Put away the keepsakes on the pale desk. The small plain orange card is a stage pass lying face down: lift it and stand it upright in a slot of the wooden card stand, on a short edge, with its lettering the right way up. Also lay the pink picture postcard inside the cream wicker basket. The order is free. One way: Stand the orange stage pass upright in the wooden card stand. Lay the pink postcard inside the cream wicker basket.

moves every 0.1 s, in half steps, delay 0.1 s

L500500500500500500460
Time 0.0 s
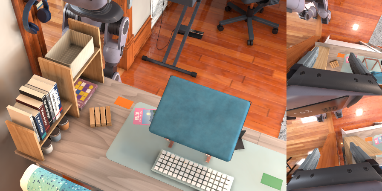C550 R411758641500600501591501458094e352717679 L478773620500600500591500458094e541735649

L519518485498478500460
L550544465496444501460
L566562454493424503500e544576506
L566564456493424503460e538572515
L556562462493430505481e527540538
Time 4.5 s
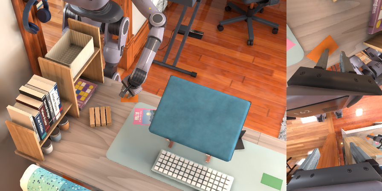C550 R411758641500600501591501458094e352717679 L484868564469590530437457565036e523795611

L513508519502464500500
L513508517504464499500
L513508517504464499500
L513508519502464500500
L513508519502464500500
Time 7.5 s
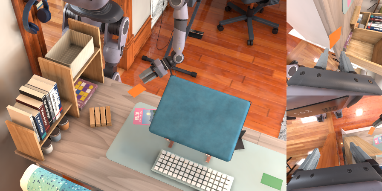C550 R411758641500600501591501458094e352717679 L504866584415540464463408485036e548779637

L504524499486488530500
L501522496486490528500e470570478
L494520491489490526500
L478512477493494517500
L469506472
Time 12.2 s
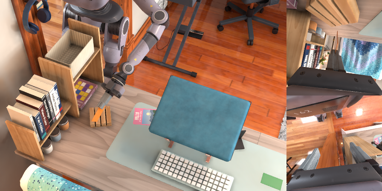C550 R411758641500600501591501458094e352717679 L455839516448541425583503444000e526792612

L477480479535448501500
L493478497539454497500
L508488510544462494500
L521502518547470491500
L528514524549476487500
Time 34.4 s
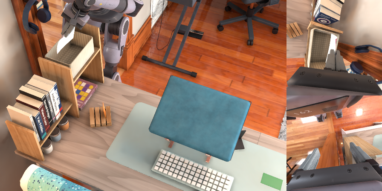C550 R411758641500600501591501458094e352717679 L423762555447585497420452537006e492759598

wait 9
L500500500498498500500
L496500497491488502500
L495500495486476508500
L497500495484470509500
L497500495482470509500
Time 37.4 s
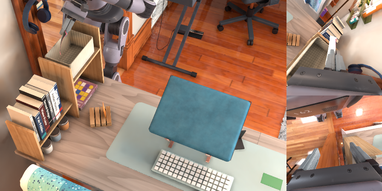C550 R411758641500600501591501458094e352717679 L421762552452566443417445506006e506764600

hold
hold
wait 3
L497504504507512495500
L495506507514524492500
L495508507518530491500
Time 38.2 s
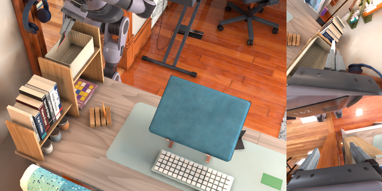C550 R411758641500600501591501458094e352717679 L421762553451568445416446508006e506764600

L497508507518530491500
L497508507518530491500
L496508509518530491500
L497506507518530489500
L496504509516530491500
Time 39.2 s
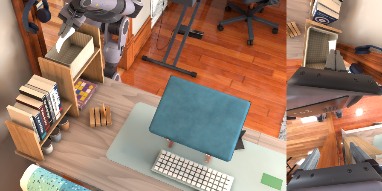C550 R411758641500600501591501458094e352717679 L419765556448585497420453537006e491761597

hold
hold
hold
hold
hold
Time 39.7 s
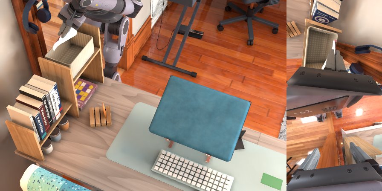C550 R411758641500600501591501458094e352717679 L419765556448585497420453537006e491761597

hold
hold
hold
L498506500
L489532506
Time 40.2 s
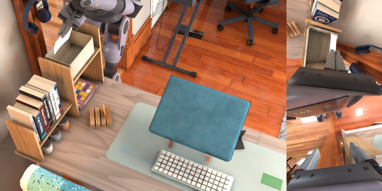C550 R411758641500600501591501458094e352717679 L419765556448585497420453537006e491761597

L478562510
L475578512
L477576512e516536499
L484566509
L493556505
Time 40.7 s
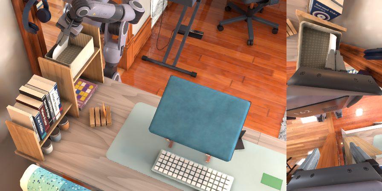C550 R411758641500600501591501458094e352717679 L414780559448585497420453537006e494769597

L504544499
L513530494
L511516496
L504506499
hold
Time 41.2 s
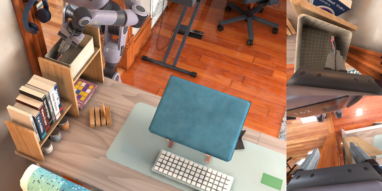C550 R411758641500600501591501458094e352717679 L415791558448585497420453537006e498774597

hold
L513506494496502491500
L527510489493502484500
L532516490493500482500
L530518492493500484500
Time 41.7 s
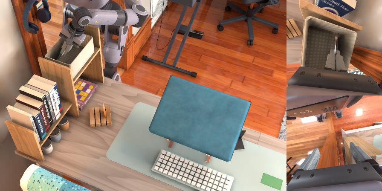C550 R411758641500600501591501458094e352717679 L418792557454589494417460539006e498774597

L517512495496500491500
L505502497
hold
hold
hold
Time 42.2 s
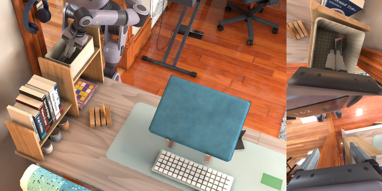C550 R411758641500600501591501458094e352717679 L421794556459591492415465540005e499773597

hold
hold
hold
L500500500500500500520
hold
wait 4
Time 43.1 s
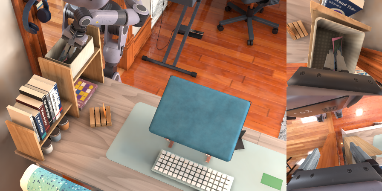C550 R411758641500600501591501458094e352717679 L421794556459591492415465540022e499773597

L502494500
L510476502
L518460503
L520452504
L518442503
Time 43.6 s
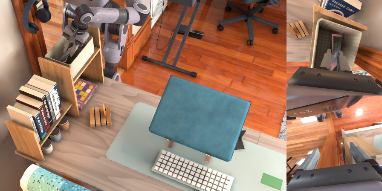C550 R411758641500600501591501458094e352717679 L423790557459591492415465540022e500772598

L518424503e495458503
L516412503
L516404503
L512422502
L506456499
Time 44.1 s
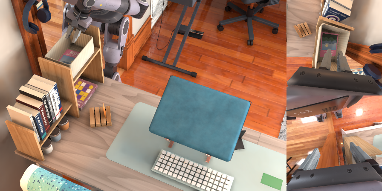C550 R411758641500600501591501458094e352717679 L428769558459591492415465540022e497761598

hold
hold
L500502500
hold
hold
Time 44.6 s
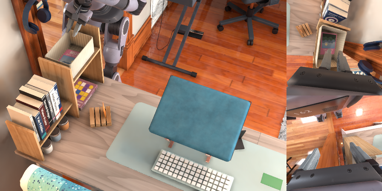C550 R411758641500600501591501458094e352717679 L429764558459591492415465540022e495758599

hold
hold
hold
hold
hold
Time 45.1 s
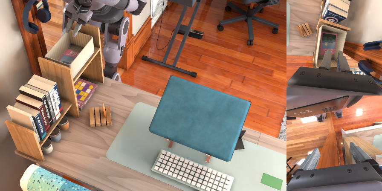C550 R411758641500600501591501458094e352717679 L429764558459591492415465540022e495758599

done
